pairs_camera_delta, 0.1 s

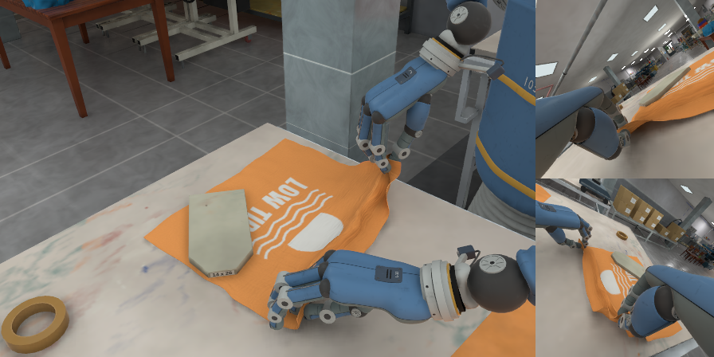R 274 -42 1111, 6 82 57, -98 14 -11, 0, tips 27 73 196, 37 93 200, 7 88 198, -22 83 193. L 83 247 888, -48 67 57, 84 53 8, 10, tips 35 -88 187, 39 -109 202, 7 -138 199, -22 -139 194. Camera 737, -6 -82 -58

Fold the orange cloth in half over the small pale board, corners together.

R: position x=+0 y=+0 z=+0 thumb thumb_x=+2 thumb_y=+23 thumb_z=-10 index index_x=-1 index_y=-18 index_z=-6 middle middle_x=+0 middle_y=-5 middle_z=-2 ring ring_x=+0 ring_y=+0 ring_z=+0 | L: position x=-26 y=-25 z=-21 rotation rx=+0.2 ry=+1.4 rz=+3.7 grip=-10 thumb thumb_x=+0 thumb_y=-4 thumb_z=-2 index index_x=+0 index_y=+12 index_z=-3 middle middle_x=+0 middle_y=+0 middle_z=+0 ring ring_x=+0 ring_y=+0 ring_z=+0
